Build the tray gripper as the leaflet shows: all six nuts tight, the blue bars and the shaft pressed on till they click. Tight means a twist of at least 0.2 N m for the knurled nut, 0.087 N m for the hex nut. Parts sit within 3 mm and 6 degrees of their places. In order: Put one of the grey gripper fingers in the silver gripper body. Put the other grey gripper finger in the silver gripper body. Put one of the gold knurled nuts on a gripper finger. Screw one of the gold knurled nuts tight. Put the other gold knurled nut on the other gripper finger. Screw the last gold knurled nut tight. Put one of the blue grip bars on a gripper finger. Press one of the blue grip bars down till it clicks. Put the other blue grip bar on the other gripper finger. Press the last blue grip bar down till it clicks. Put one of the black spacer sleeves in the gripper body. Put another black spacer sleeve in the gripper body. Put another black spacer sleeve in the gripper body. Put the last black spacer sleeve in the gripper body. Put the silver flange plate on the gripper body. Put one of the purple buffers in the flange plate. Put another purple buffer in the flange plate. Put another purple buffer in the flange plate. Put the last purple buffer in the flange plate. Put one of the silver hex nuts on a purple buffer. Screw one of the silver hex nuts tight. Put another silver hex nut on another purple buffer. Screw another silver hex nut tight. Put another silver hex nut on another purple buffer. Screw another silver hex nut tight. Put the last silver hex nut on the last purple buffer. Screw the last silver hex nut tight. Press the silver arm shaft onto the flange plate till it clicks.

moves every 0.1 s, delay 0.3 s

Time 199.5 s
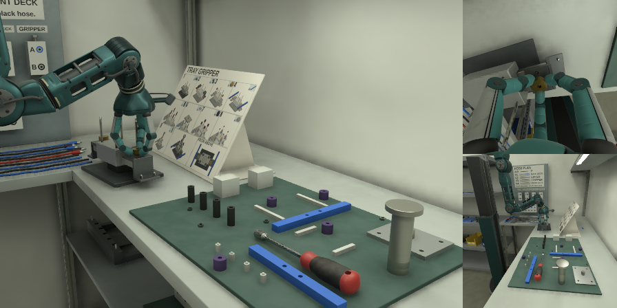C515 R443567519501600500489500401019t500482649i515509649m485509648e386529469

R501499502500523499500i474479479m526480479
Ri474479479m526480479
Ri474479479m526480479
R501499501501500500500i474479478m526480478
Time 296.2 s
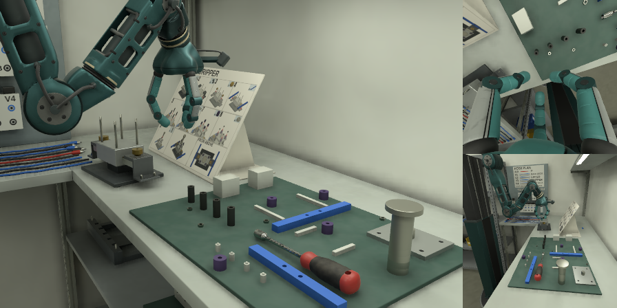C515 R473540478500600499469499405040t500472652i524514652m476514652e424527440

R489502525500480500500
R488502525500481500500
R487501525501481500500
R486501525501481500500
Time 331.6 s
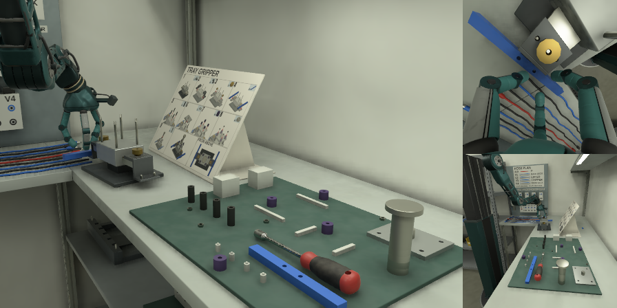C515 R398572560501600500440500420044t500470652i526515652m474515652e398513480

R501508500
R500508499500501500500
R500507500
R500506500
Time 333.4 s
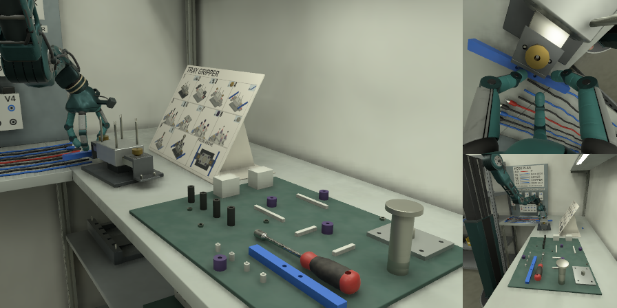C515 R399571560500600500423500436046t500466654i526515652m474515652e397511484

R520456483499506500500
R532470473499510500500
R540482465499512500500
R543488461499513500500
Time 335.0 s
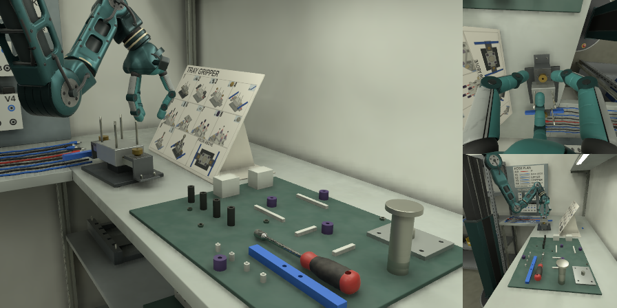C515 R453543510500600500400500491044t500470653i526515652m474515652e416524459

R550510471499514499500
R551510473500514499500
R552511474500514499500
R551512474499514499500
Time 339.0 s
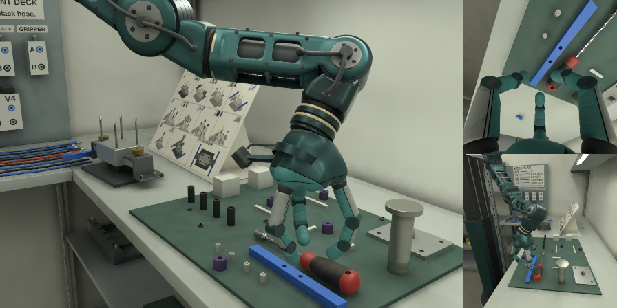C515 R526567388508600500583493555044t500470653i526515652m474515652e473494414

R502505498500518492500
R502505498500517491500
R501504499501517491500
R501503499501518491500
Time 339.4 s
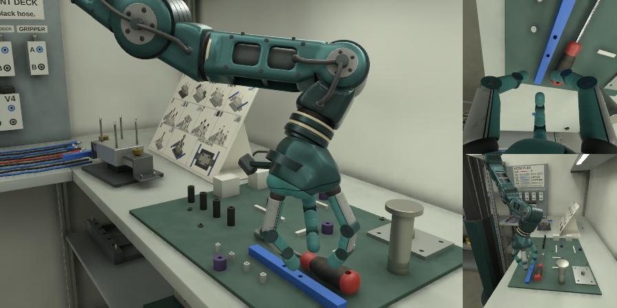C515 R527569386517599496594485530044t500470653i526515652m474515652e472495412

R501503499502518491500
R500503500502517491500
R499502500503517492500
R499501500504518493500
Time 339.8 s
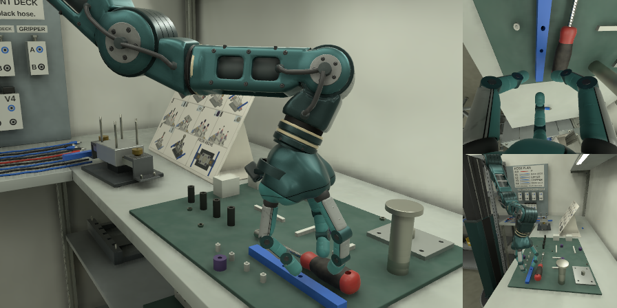C515 R528571386528596491596473506044t500470653i526515652m474515652e467501412

R499500499505518494500
R499501500505518496500
R500501499506519498500
R501501499507519500500
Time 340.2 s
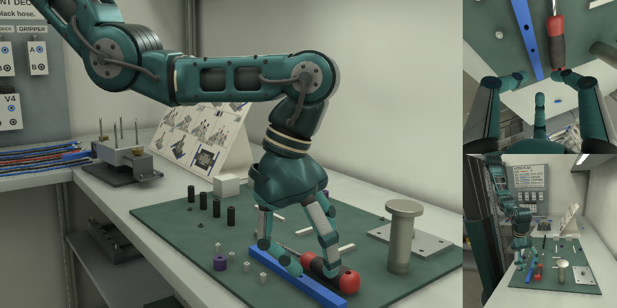C515 R528571385535593487591463480044t500470653i526515652m474515652e462506412

R501500499508518502500
R501500500508517504500
R500499500507517505500
R499498500507518505500
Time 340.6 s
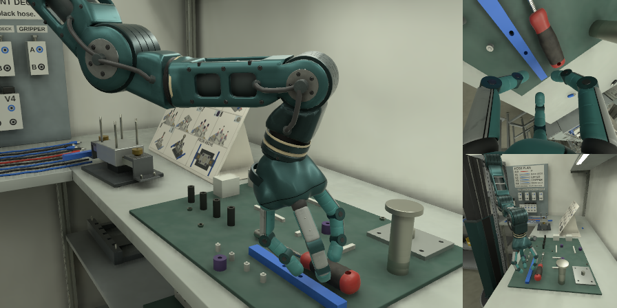C515 R528572385534593486581464454044t500470653i526515652m474515652e461506410

R498498500507518506500
R498497500506516506500
R499498500504510504500
hold
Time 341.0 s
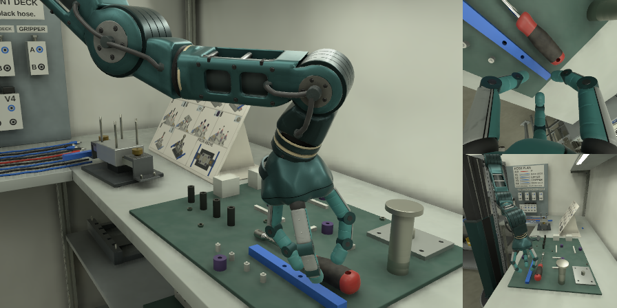C515 R527571385524596489568475431044t500470653i526515652m474515652e465500406

hold
R499500501
hold
hold
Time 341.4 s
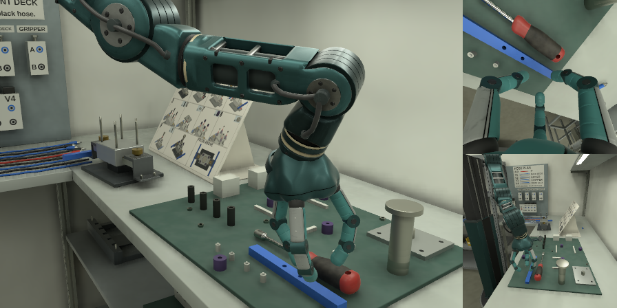C515 R527571385518598491560482422044t500470653i526515652m474515652e469495403

R499498500502507502500
R499497500504515504500
R498496500505519505500
R498497501504519505500
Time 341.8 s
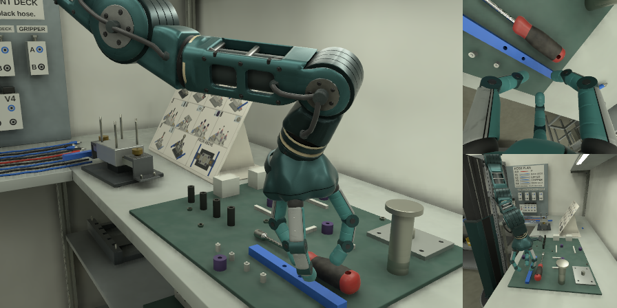C515 R527571385518598491560482422044t500470653i526515652m474515652e468496403

R498498501503519504500
R499498500503519503500
R500499500503519503500
R501499500502519503500
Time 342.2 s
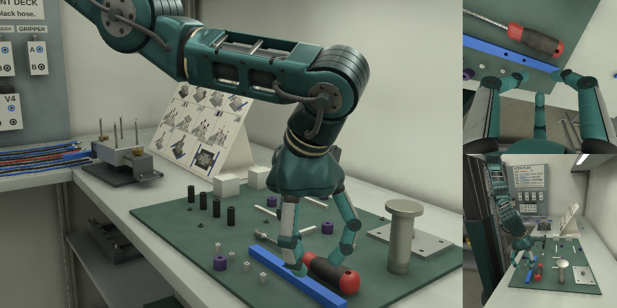C515 R526570386508599493538490408044t500470653i526515652m474515652e470492401

R501500500501520502500
R500501500501520501500
R500500500501520501500
R501500501502519501500
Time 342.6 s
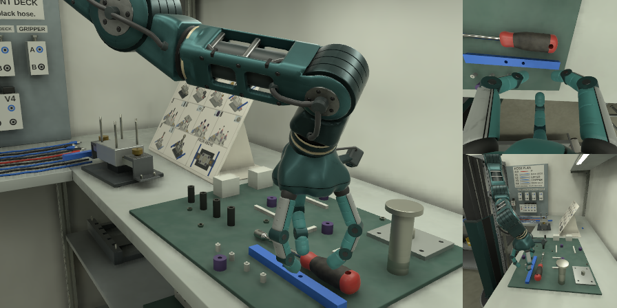C515 R525569386502600495511495401044t500470653i526515652m474515652e470492400

R501500502502519500500
R501500502502520500500
R500500502501520500500
R501499501501520499500
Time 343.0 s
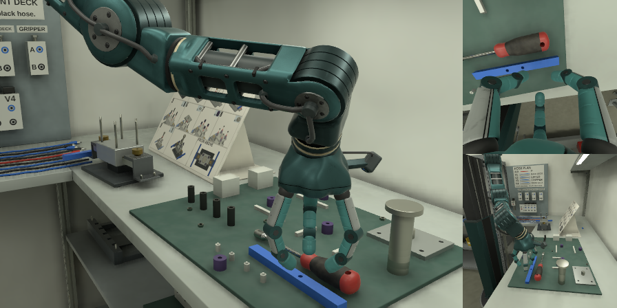C515 R526569386499600497483497402044t500470653i526515652m474515652e466497400

R501499501501519499500
R501500501501519499500
R502500501500519500500
R502500501500520500500
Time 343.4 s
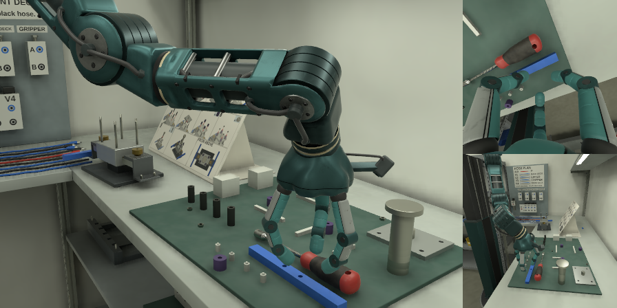C515 R526569387499600499455499411044t500470653i526515652m474515652e461503402

R502500501500520499500
R502501500500520499500
R502500500500518500500
R502500500500516500500
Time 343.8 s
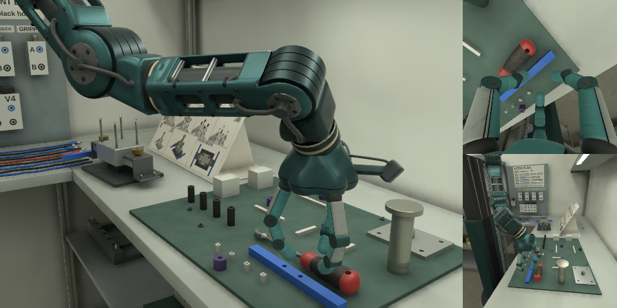C515 R527569387499600500432499427044t500470653i526515652m474515652e457507405

hold
R500500500500503499500
hold
hold
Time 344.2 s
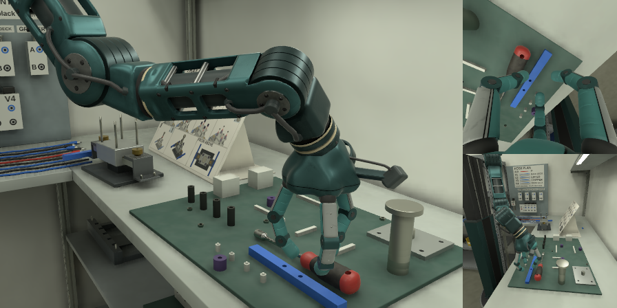C515 R528569387500600500416500446044t500470653i526515652m474515652e454510407

hold
R500495500e501494500
R500487500e501486500
R500479500e501479500
R500478500e500477500
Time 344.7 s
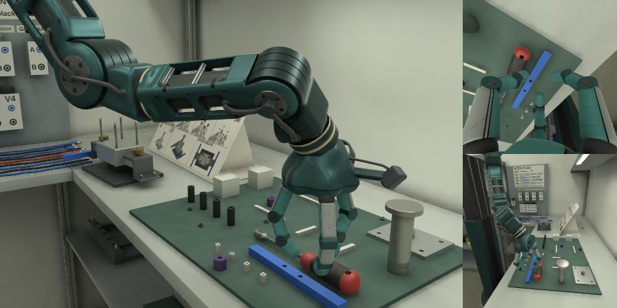C515 R527569387500600500416501446044t500470653i526515652m474515652e453511407

R500482500e500481501
R500490501e500489501
hold
hold
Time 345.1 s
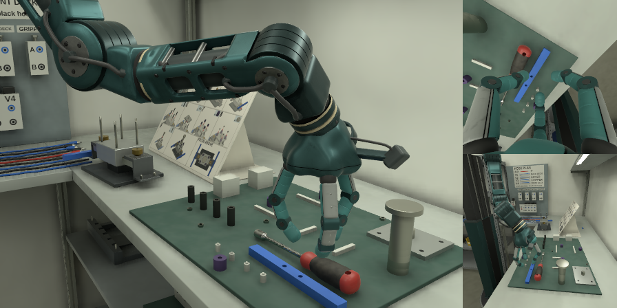C515 R528562387500600500416501446044t500470653i526515652m474515652e454504407

R495503508
R490506517
R482511529499501501500
R478514536
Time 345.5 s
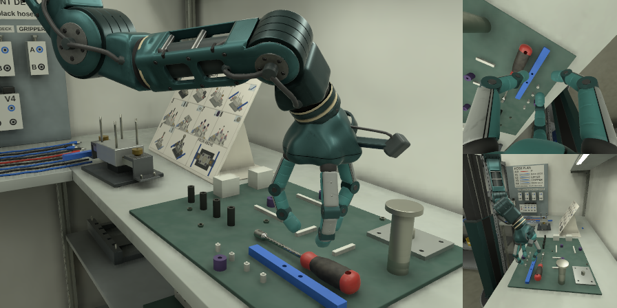C515 R528559387500600500416501446044t500470653i526515652m474515652e454501407

R474516540
R475515538
R479513530
R485509520
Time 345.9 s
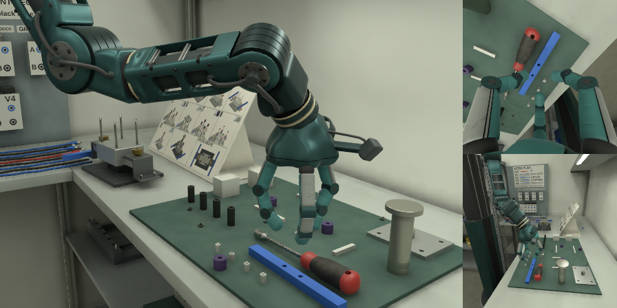C515 R521564398500600499415499447044t500470653i526515652m474515652e446508415

R492505511
hold
hold
hold
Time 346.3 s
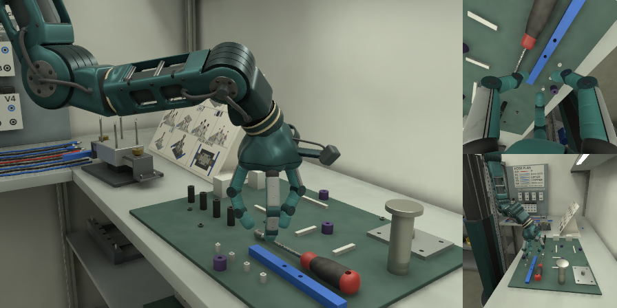C515 R513569410500600499415499447044t500470653i526515652m474515652e435514422

R500510500
R500519500
R499526499
R500527499
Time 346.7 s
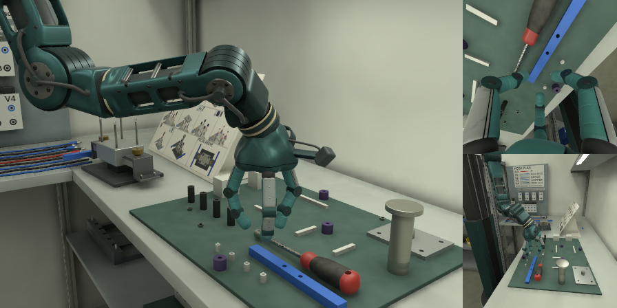C515 R512569411500600499415499447044t500470653i526515652m474515652e434514422

R500523500
R500515500
R500507500
hold
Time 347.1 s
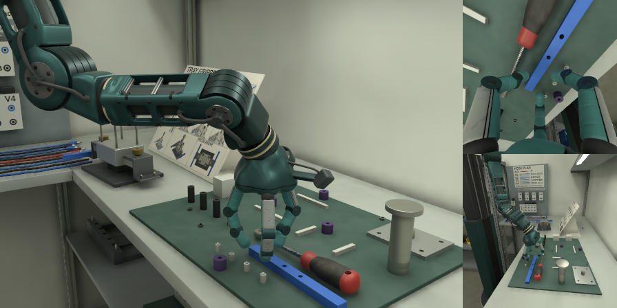C515 R512579411499600500415499447044t500470653i526515652m474515652e435514422

R499502500
hold
Rt500503500i498499500m502499500
Rt500508500i494496500m507496500
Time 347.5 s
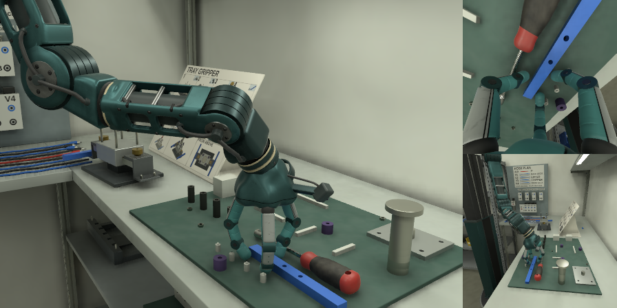C515 R512583411500600500415500447044t500470652i526515652m474515652e435514422

Rt500512500i491495500m510494500
Rt500512500i490494500m510494500
Rt500505500i491495500m509495500
Rt500499500i501500500m505497500
Rt500499499m506497499
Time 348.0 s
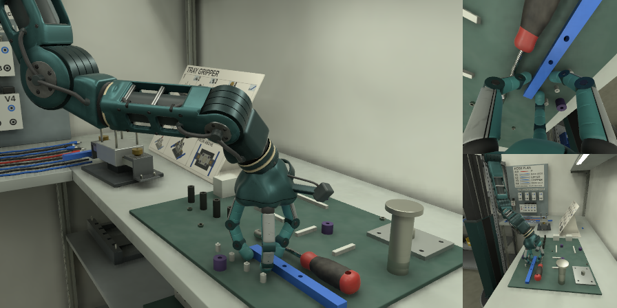C515 R512583411500600500415500447032t500477653i522513652m479512652e435514422

Rt500509497i494496497m506496497
Rt500514495i486492494m513493493
Rt500518493i482489491m517490490
hold
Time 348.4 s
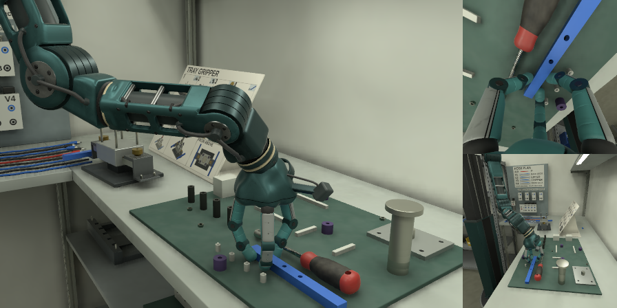C515 R512582411500600500415500447026t500478653i518511653m483510653e435514422

Ri488493493m514492492
Ri488493493
hold
R500503500500500501500
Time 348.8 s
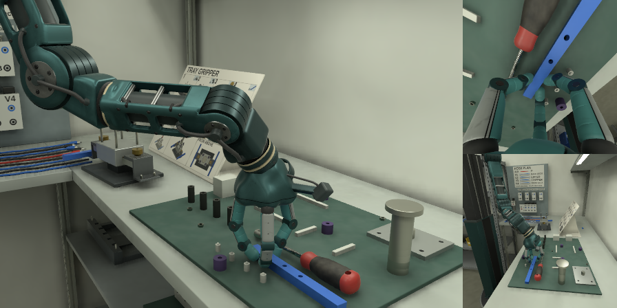C515 R512582411500600500415500447017t500479653i512507650m488507651e435514422

hold
R500502500
R500495500
R500486500
R501474500500500500500
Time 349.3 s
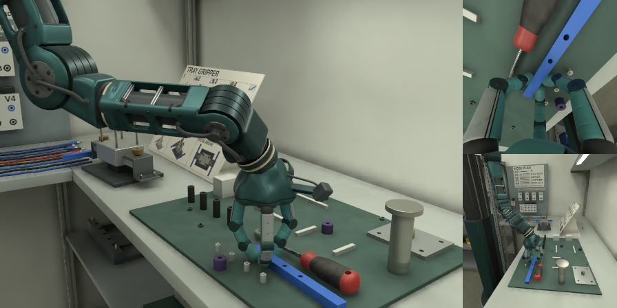C515 R512582411500600500415500447016t500478654i512507650m488507651e435514422

R500463501
R500453502500499500500
R500447505500498500500
R503450518500494500500
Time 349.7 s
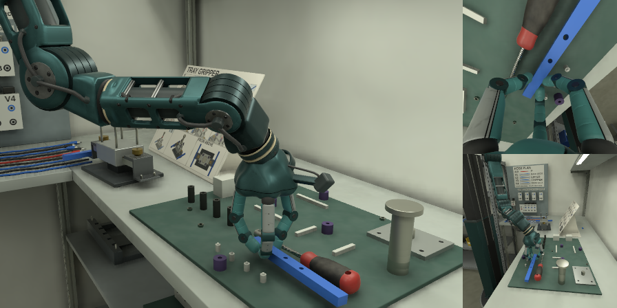C515 R512577411500600500415500447017t500478654i512507650m488507650e434514422

R506456532500490501500
R508463543500486501500
R508466547500484501500
R507469549500484500500
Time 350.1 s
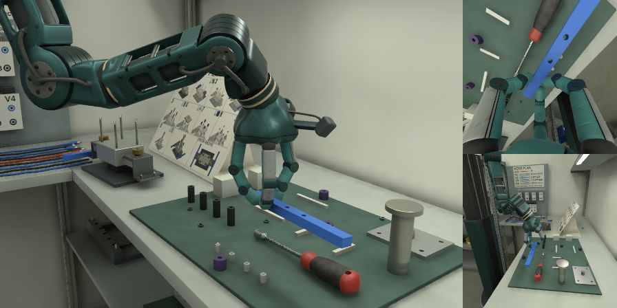C515 R512557414501600500417501444016t500478654i512507650m488507650e436514423

R507469549500484500500
R507469549501484500500
R505470549501483500500
R497473549501482500500
